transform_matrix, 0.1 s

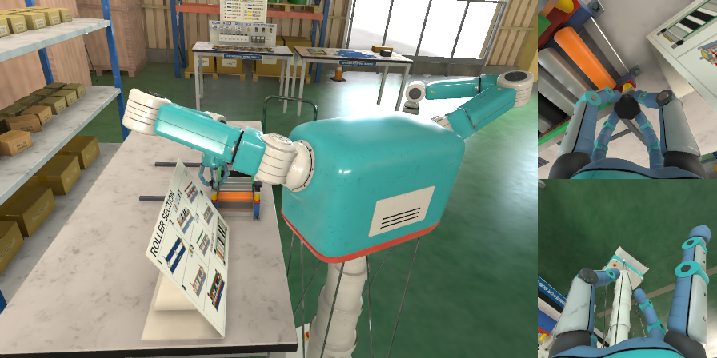R 274 -422 1067, 1 1 -100, -99 12 -1, 32, tips 0 -23 123, 92 0 112, 0 23 123, -94 0 111. L 394 302 984, 0 -1 -100, -98 20 0, 28, tips 0 20 122, 20 0 123, 0 -21 122, -21 0 122. Base. Camera -580 625 1586, 76 -42 -49, -45 -89 6
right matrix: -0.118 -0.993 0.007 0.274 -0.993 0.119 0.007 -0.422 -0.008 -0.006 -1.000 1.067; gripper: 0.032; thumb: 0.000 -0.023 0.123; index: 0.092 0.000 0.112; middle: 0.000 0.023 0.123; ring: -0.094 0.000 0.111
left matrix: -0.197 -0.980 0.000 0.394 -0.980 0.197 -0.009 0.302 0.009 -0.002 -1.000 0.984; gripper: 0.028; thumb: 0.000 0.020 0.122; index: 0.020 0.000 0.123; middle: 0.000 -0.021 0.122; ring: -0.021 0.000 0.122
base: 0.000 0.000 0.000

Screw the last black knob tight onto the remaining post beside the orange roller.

right thumb: 0.000 -0.022 0.123; index: 0.096 0.000 0.108; ring: -0.097 0.000 0.108
left matrix: -0.180 -0.984 0.000 0.395 -0.984 0.180 -0.009 0.303 0.009 -0.001 -1.000 0.986; gripper: 0.013; thumb: 0.000 0.016 0.121; index: 0.013 0.000 0.121; middle: 0.000 -0.015 0.120; ring: -0.015 0.000 0.120
